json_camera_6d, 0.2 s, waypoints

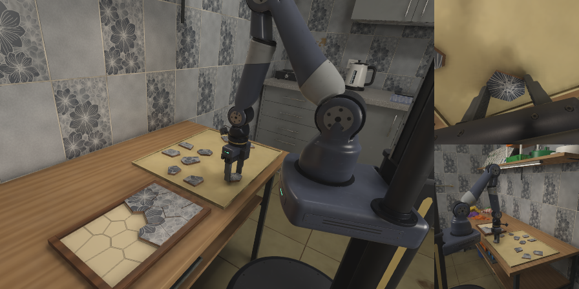R 59 107 873, -8 91 41, 63 -27 73, 62. Base. Camera 479, 8 -91 -41
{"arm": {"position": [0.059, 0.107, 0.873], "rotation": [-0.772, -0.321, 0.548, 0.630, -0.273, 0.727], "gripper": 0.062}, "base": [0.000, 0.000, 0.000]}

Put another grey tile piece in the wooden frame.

{"arm": {"position": [0.049, 0.094, 0.855], "rotation": [-0.714, -0.343, 0.610, 0.695, -0.245, 0.676], "gripper": 0.056}, "base": [0.000, 0.000, 0.000]}
